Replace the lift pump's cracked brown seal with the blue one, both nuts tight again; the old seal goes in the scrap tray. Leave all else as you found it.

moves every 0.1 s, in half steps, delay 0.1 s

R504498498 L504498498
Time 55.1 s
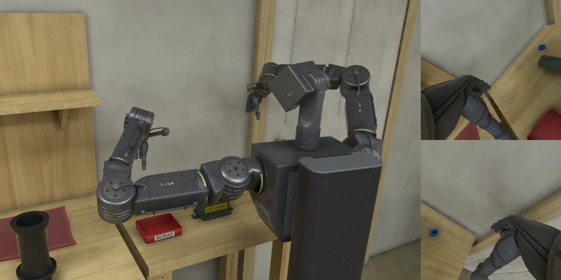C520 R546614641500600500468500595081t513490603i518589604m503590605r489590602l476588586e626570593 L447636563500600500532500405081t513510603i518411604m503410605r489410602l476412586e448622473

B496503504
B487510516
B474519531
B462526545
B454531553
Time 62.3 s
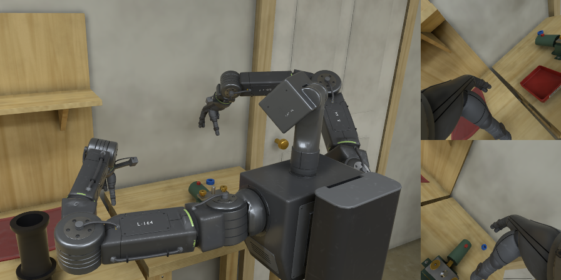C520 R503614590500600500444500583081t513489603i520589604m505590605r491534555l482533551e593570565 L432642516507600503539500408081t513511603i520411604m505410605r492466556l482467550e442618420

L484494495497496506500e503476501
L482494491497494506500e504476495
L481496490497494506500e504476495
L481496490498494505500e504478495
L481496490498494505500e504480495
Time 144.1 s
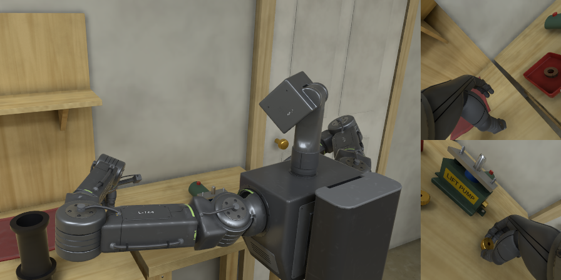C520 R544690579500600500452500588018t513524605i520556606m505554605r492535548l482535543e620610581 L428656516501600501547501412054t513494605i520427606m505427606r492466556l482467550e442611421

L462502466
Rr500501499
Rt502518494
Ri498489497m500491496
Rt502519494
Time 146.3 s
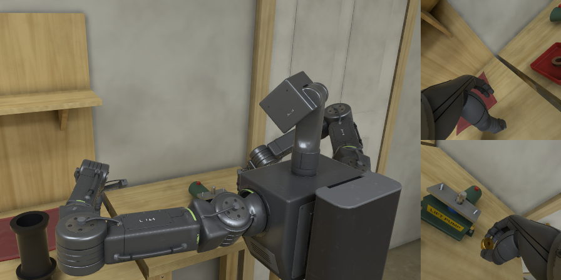C520 R535670582500600500467500595018t513524605i520556606m504554605r492536547l482535543e611597580 L421657510500600500547500412054t513494605i520427606m505427606r492466556l482467550e444615415

R417440519501532502500e392432466
R423492518503528501500e395476481
R448532514503520501500e418512495
R473546509e448524505
R495536503
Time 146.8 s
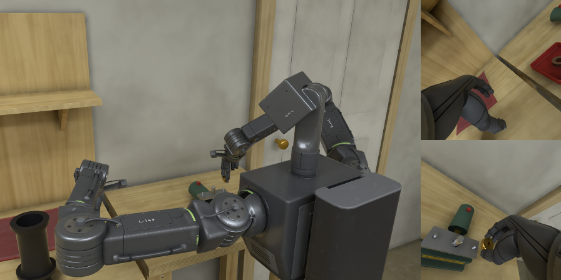C520 R519660586500600500488500599018t513524605i520556606m504554605r492536547l482535543e590584574 L421657510500600501547500412054t513494605i520427606m505427606r492466556l482467550e444615415

hold
hold
hold
R502500499
Rt501519494i498488496m501492497
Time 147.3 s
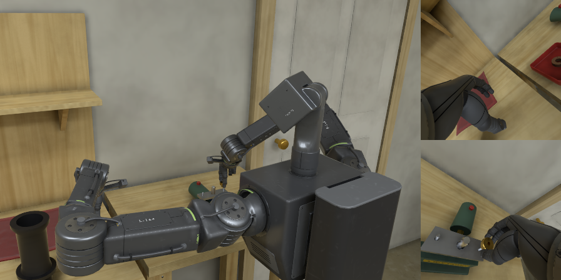C520 R518665586500600501489499599018t513524605i520556606m504554605r492536547l482535543e587586575 L421657510500600501547500412054t513494605i520427606m505427606r492466556l482467550e444615415

hold
hold
hold
R504498498499500503500
R505500497500500504500
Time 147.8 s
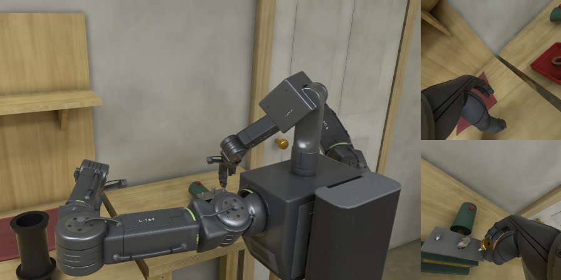C520 R518665586500600501489499599018t512524605i520555605m506554605r492536547l482535543e587586575 L421657510500600501547500412054t513494605i520427606m505427606r492466556l482467550e444615415

R505502497501500506500
R505508497
R504512498
R504514498
R504514498
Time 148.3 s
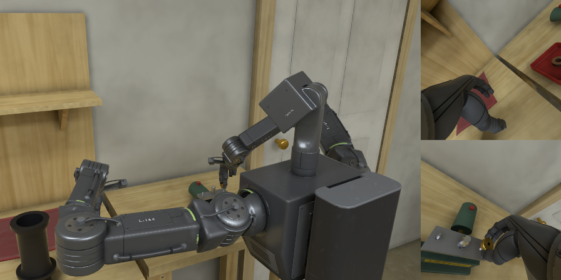C520 R518666586497600501489499599018t512524605i520555605m506554605r492536547l482535543e588587575 L421657510500600501547500412054t513494605i520427606m505427606r492466556l482467550e444615415

R504514498
R504512498t504519494i498489497
hold
hold
R502498499
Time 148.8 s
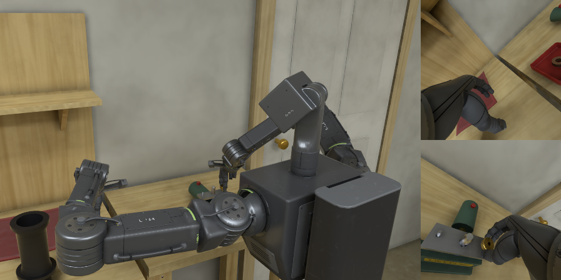C520 R518668586497600501489499599018t512524605i520555606m506555605r492536547l482535543e588588576 L421657511500600500547500412054t513494605i520427606m505427606r492466556l482467550e444615415

hold
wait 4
R501500497500516500500e484496495
R501500497498532501500t503514496i498491497m499493497e461482482
R501500497500546500500t501505499i499497499m500498499e444468471
R501498497500548500500t500499500i500501500m500501500e443470469
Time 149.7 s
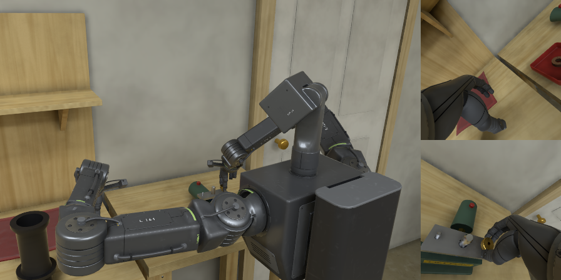C520 R518668586497600501496499600018t512524605i520555606m506555605r492536547l482535543e586588575 L421657511500600500547500412054t513494605i520427606m505427606r492466556l482467550e444615415

R501498497500538500500t500499500i500501500
Rt501498500i500501500m500501500e479502495
R503500501499496498500t501497500i500502500m500501500
R504500503498474496500t500494500i500505500m500504500r500499501l500500501
R504500503498458496500t500490499i499510499m500511499l500499503
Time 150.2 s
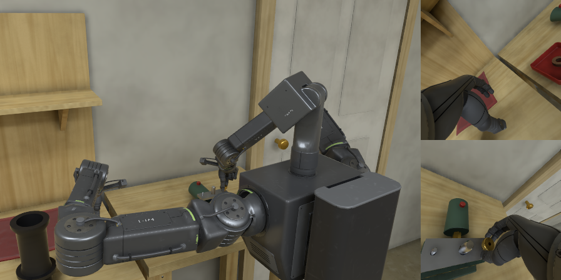C520 R518668586498600501518499598023t512522605i521558606m506558606r492536547l482535543e579584571 L421657510500600501547500412054t513494605i520427606m505427606r492466556l482467550e444615415

R499498498499454498500t500491500r500498505
R477496492499462498500m500506500r500499503l501499505
R458496479500474500500r500499506
R463496463l500499503
R487498450
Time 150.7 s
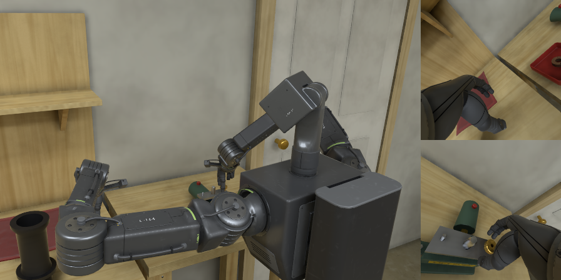C520 R515668585500600500491500600044t512511605i520568605m506568605r492534552l482533548e582585572 L421657510500600501547500412054t513494605i520427606m505427606r492466556l482467550e444615415

R522498464r500500502l500500501
R544498486
R556498502m499499500
R565500508m496496499
R565500508m494489499
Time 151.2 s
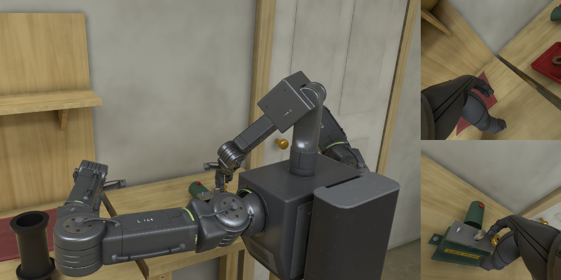C520 R515668580499600500488500599049t512511605i520568605m510577606r492534556l482533550e582583572 L420657510501600501547500412054t513494605i520427606m505427606r492466556l482467550e444615415

R552500509i498495500m496485498
R513498525i497488501
R469498539i498488501m500499500e478510500
R433500528i499493500m501503501e444512493
R421502501i500499500e430510487
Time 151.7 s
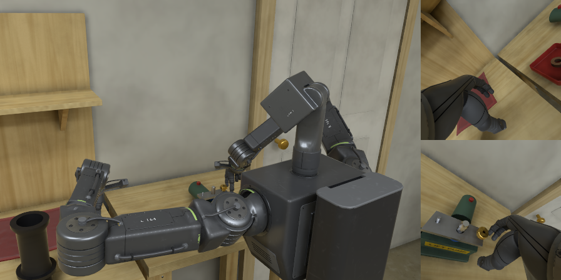C520 R523668583499600500489500599043t512511605i520568605m504564604r492534556l482533550e588584574 L422656510500600501547501412054t513494605i520427606m505427606r492466556l482467550e444615415

R448500466i501502500e442502485
R485498449i501504500
R521498462
R542498485
R556500502
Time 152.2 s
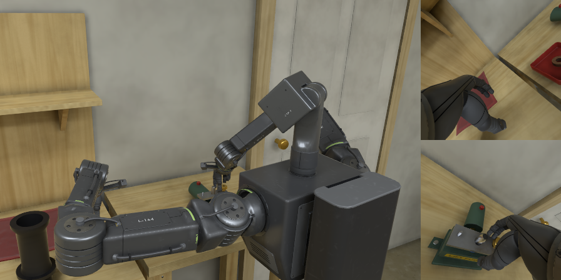C520 R513668581500600500489500599044t512511605i520567605m505568605r492534556l482533550e579584571 L421657510500600501547500412054t513494605i520427606m505427606r492466556l482467550e444615415

R565502508m497495499
R565500508m496489499
R552500509m496485499
R512498523i496489500m498491499
R469498539i498489500m499499500
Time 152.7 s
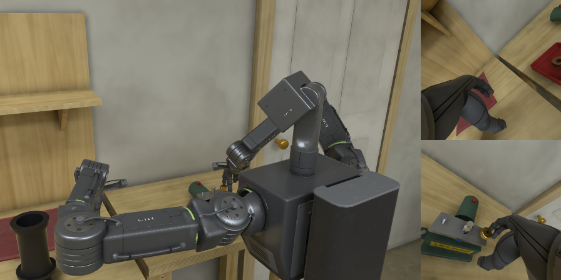C520 R522668582499600500488500599049t512511605i522577605m506569605r492534556l482533550e588582573 L421657511500600500547500412054t513494605i520427606m505427606r492466556l482467550e444615415

R433500528m501503501
R424502502i500499500
R448500466i501502500m501502500e442502483
R485498449e467492484
R520498460
